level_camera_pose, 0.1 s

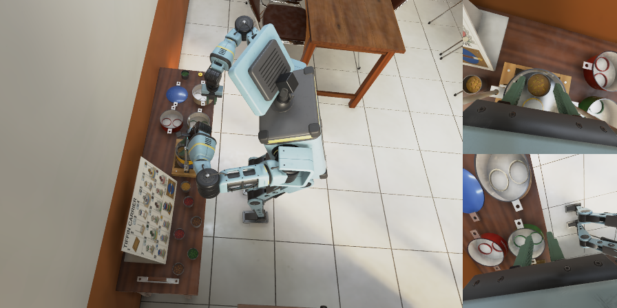R 30 1436 1091, 0 100 0, 100 0 -5, 28. L -110 1462 806, -47 88 1, 4 1 100, 58. Base. Camera 1586, 9 88 47, 100 -10 0
R507859523500600500600500495028 L473865451453588501504501600058 B500500500

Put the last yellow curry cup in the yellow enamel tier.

L476859451454589502504500600058
